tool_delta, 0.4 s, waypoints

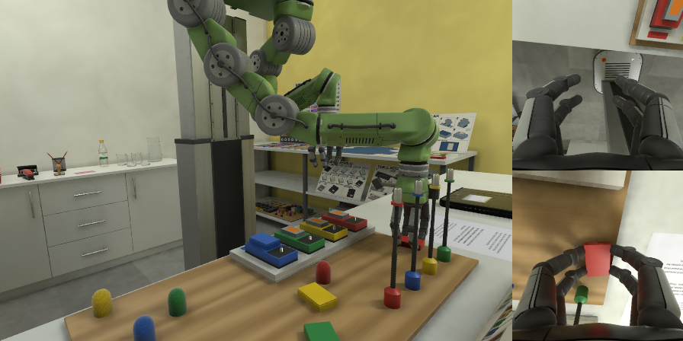R 348 282 654, 0 100 0, 68 0 74, 33, tips 18 -24 146, 18 25 146, -18 25 146, -18 -24 146. L 226 141 968, 0 100 0, -72 0 -70, 49, tips 18 33 147, 18 -32 147, -18 -32 147, -18 32 147. Base. Camera 1057, -1 17 99, 100 3 0

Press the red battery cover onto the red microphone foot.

R511500487500500501484t500519493i500473489m500474490r500526490 L500500500500500500501t500500501i500500500m500500500r500500500 B500500500
